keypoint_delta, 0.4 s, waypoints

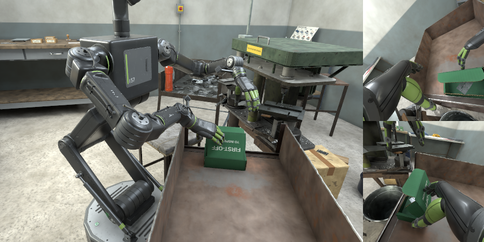R 137 508 943, 21 87 45, 96 -11 -24, 89, tips 15 -5 125, 21 100 125, 4 98 125, -13 99 122, -28 99 105. L 296 386 1027, 6 99 -16, -34 17 92, 96, tips 15 12 123, 21 -105 124, 4 -106 125, -12 -107 122, -28 -102 103. Base. Camera 1253, 1 41 91, 100 -2 0

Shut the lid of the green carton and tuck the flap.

R485500516503506488494508488t500500500i500499500m500499500r500500500l500500501 L500500500t500500501i500499500m500500500r500499500l499498499 B500500500
